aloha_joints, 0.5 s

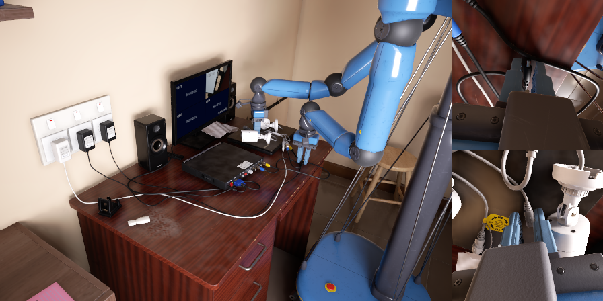R joints -21 34 56 -1 -92 163, 592 -26 53, -2 -2 -100, -61 79 0, 19. L joints -36 -6 105 1 -98 -47, 335 25 16, 0 -3 -100, -99 -12 0, 18. Torso joints 677. Base. Camera -56 1230 708, 48 -74 -48, -83 -56 3
[-0.623, -0.112, 1.839, 0.022, -1.712, -0.821, 0.19, -0.360, 0.601, 0.969, -0.013, -1.598, 2.847, 0.20, 0.677, 0.000, 0.000, 0.000]

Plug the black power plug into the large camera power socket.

[-0.625, -0.116, 1.828, 0.013, -1.707, -0.821, 0.19, -0.361, 0.613, 0.906, -0.012, -1.547, 2.849, 0.20, 0.676, 0.000, 0.000, 0.001]
